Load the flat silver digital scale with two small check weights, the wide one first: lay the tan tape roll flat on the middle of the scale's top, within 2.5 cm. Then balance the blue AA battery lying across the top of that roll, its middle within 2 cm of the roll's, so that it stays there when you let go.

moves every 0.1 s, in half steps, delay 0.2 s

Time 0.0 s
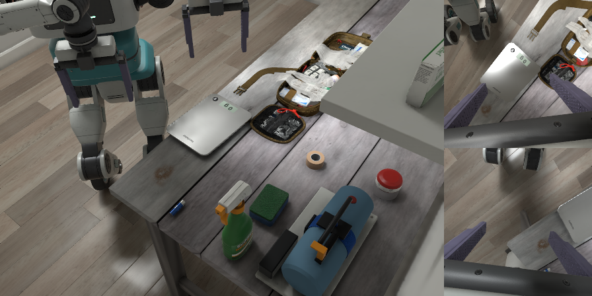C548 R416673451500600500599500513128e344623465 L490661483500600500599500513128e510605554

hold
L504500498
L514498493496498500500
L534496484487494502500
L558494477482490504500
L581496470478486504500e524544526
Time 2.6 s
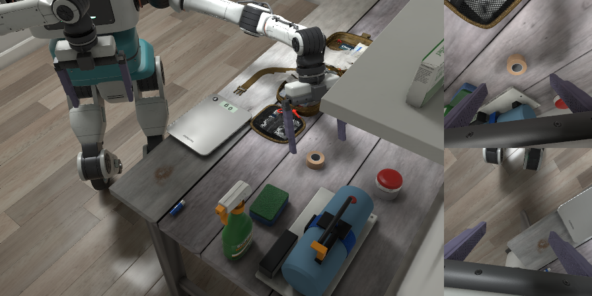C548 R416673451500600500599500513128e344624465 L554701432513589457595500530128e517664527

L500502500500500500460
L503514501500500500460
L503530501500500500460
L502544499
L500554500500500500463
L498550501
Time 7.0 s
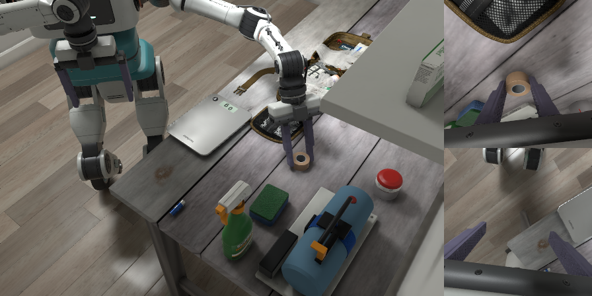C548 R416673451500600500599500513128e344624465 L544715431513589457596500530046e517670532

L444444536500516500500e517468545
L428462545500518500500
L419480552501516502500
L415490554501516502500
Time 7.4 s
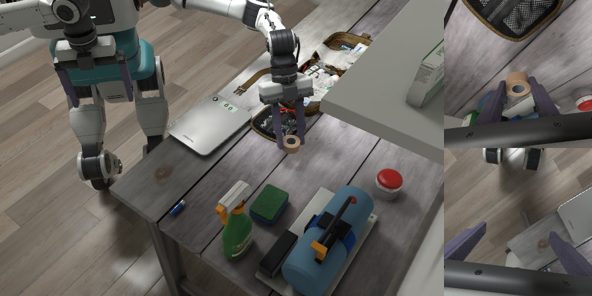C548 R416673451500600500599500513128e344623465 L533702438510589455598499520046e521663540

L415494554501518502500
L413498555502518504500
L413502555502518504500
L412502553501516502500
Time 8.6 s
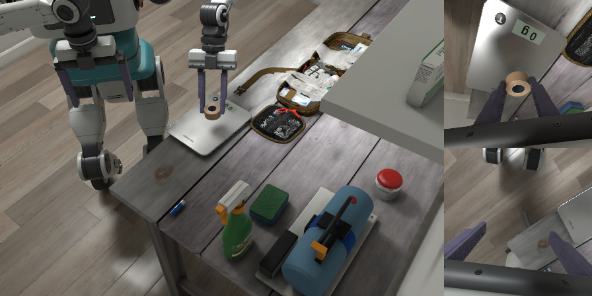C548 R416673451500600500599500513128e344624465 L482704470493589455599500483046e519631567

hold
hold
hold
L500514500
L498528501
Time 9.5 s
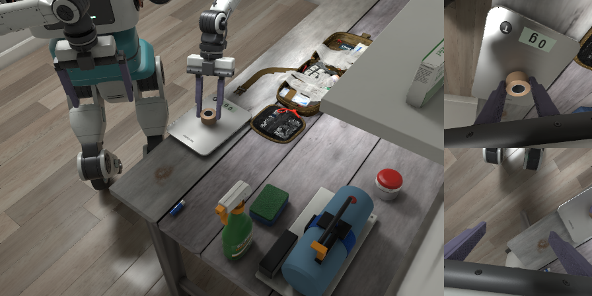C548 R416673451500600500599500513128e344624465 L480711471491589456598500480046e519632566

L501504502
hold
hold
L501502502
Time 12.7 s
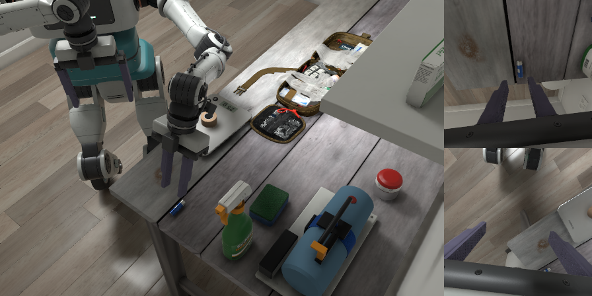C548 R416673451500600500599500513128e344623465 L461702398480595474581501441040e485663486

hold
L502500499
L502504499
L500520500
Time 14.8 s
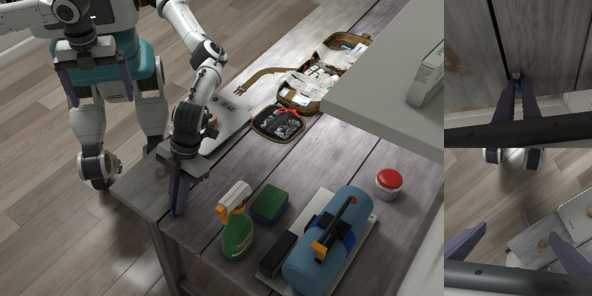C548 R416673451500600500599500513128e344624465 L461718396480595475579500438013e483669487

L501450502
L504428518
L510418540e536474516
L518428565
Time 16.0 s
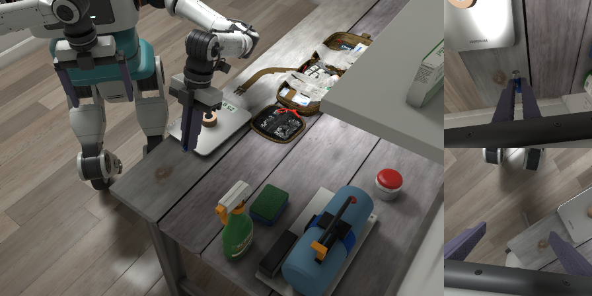C548 R416673451500600500599500513128e344623465 L470694432480594473579499438013e507669510

L526508605e548466614
L525512599
L522514592
L516520570
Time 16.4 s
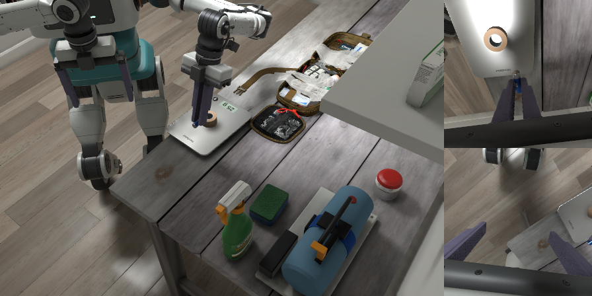C548 R416673451500600500599500513128e344624465 L476695454480594474579499438013e519666532

L510524544
L506516522
L502506508
hold
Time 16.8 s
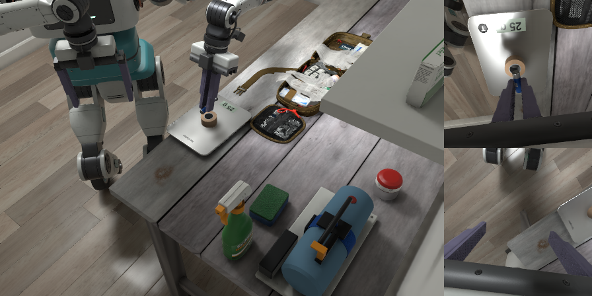C548 R416673451500600500599500513128e344624465 L480700470480595474579500438013e523648556

hold
L500514500
L500528500
L500530500
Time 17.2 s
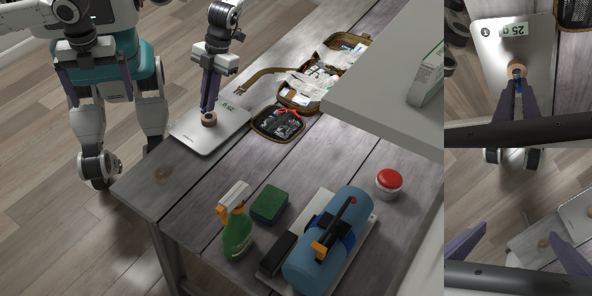C548 R416673451500600500599500513128e344624465 L480700471480594474579500438013e523648556

L500524500
L500514500
L500508500
hold
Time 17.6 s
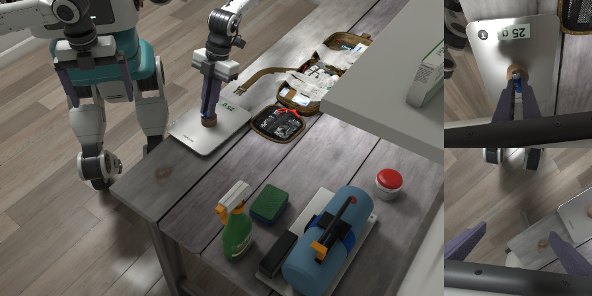C548 R416673451500600500599500513128e344624465 L480706471480595475579500438013e523647557

hold
L500502500500500500521
hold
hold
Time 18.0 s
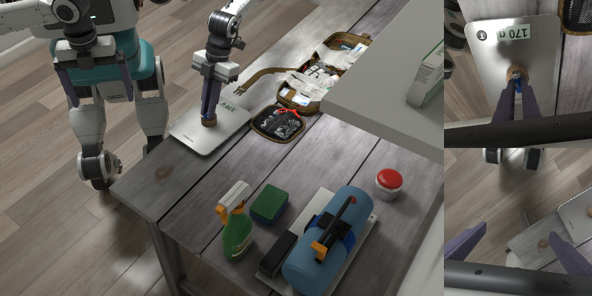C548 R416673451500600500599500513128e344624465 L480707471480594474579500438013e523647557

hold
hold
hold
L500490500
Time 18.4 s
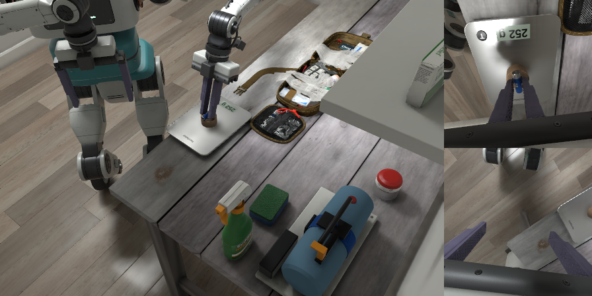C548 R416673451500600500599500513128e344624465 L480707471480595474579500438034e523647557

L500472500
L500448500
L498426501
L498416505500500500540
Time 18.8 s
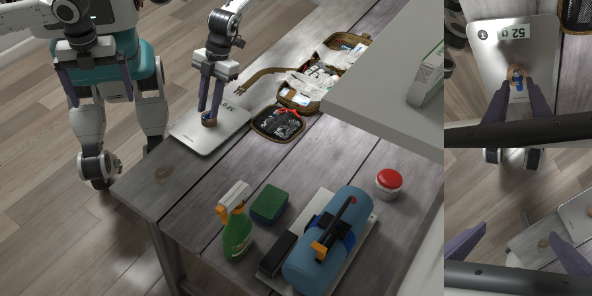C548 R416673451500600500599500513128e344624465 L480704471480594474579500438034e523647557

L496416511500500500540
L493426514502500499540
L493444517502500499540
L494466512500500500540
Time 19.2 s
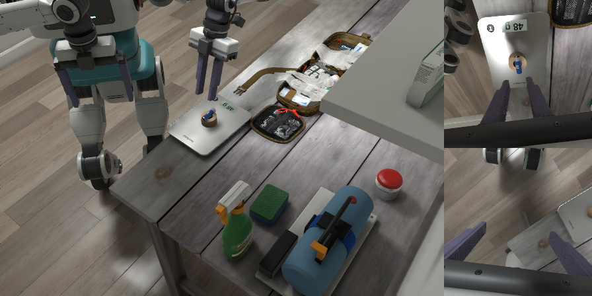C548 R416673451500600500599500513128e344624465 L479687472480594474579500438034e523651552

L498486505500500500540
L498498501500500500540
L500502500500500500529
hold
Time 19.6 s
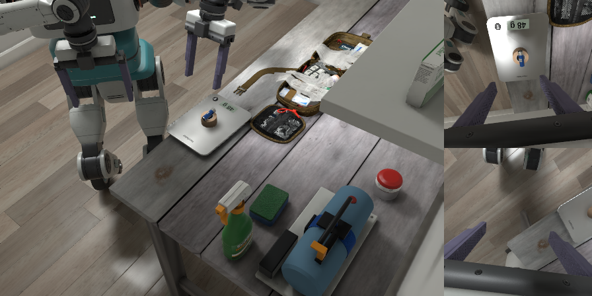C548 R416673451500600500599500513128e344624465 L478678474480594474579500438099e523654548

hold
L500500500
hold
hold
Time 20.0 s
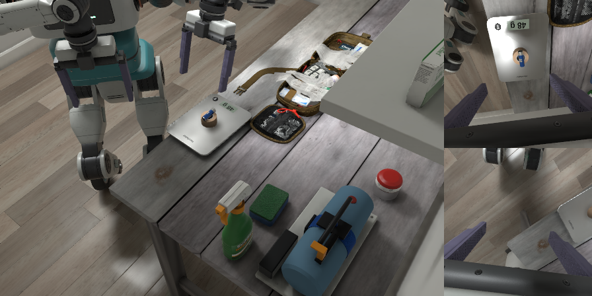C548 R416673451500600500599500513128e344624465 L478678474480594474579499438128e523654548

hold
hold
hold
hold
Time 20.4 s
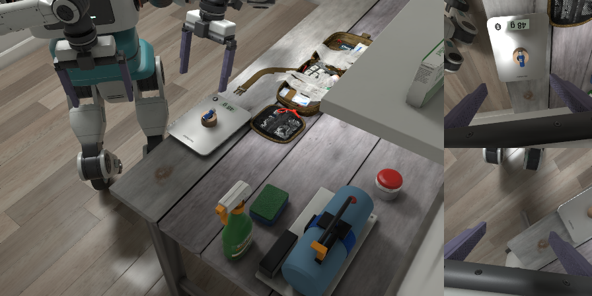C548 R416673451500600500599500513128e344624465 L478678474480594474579500438128e523654548

hold
hold
hold
hold
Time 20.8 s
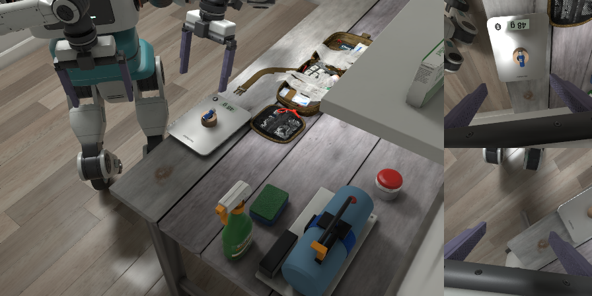C548 R416673451500600500599500513128e344624465 L478678474480594474579500438128e523654548

done
